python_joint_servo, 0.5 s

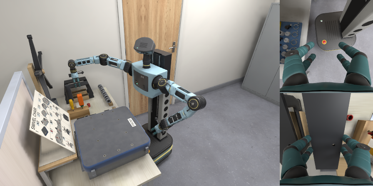R joints 115 64 -123 52 -75 88 85, 490 -582 871, 0 0 -100, 20 98 0, 74, tips 18 -44 131, 19 46 131, -19 46 131, -19 -45 131. L joints 54 96 -125 133 82 -22 10, 132 225 615, -8 -55 -83, -99 14 0, 60, tips 19 38 131, 19 -38 131, -19 -38 131, -19 38 131. Torso joints 562. Base. Camera 849 952 1635, -51 -68 -52, -79 61 -2
right.servo_j([2.002, 1.121, -2.151, 0.901, -1.311, 1.540, 1.491])
right.gripper.move(0.074)
right.move_thumb(0.018, -0.044, 0.131)
right.move_index(0.019, 0.046, 0.131)
right.move_middle(-0.019, 0.046, 0.131)
right.move_ring(-0.019, -0.045, 0.131)
left.servo_j([0.936, 1.668, -2.186, 2.313, 1.431, -0.382, 0.172])
left.gripper.move(0.060)
left.move_thumb(0.019, 0.038, 0.131)
left.move_index(0.019, -0.038, 0.131)
left.move_middle(-0.019, -0.038, 0.131)
left.move_ring(-0.019, 0.038, 0.131)
torso.move(0.562)
base.move(0.000, 0.000, 0.000)

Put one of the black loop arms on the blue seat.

right.servo_j([2.102, 1.077, -2.122, 0.836, -1.344, 1.674, 1.472])
right.gripper.move(0.059)
right.move_thumb(0.018, -0.013, 0.125)
right.move_index(0.019, -0.002, 0.119)
right.move_middle(-0.019, -0.002, 0.119)
right.move_ring(-0.019, 0.002, 0.119)
left.servo_j([0.935, 1.668, -2.186, 2.312, 1.434, -0.380, 0.167])
